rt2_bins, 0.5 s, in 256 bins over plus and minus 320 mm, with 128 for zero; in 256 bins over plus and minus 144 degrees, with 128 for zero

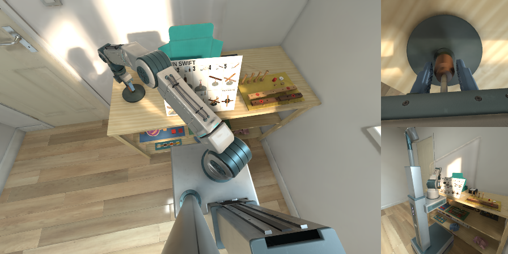R 589 452 64, 1 -1 -100, -71 -70 0, 38. Base. Head -7 65. Camera -17 143 686, 41 -5 -91, -12 -99 0

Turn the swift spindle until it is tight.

0 128 128 128 128 129 185 167 128 128 128 128 128
